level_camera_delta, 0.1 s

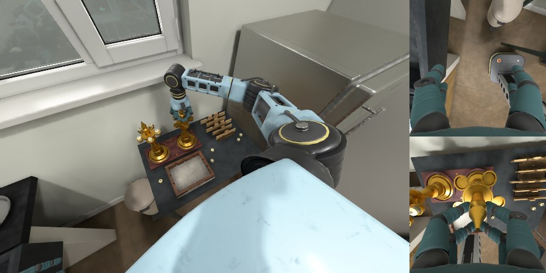R -109 504 471, -1 100 1, 90 0 43, 20, tips 18 -18 131, 19 18 131, -19 6 127, -19 -5 127. L -482 555 -130, 0 100 0, 73 0 68, 112, tips 19 66 131, 19 -66 131, -19 -66 131, -19 66 131. Base. Head -43 55. Camera 764, 0 82 57, 100 0 0

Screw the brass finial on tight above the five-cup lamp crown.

R500500500500500500499t500499500i500502500m500501500r500498500 L500500500500500500500 B500500500
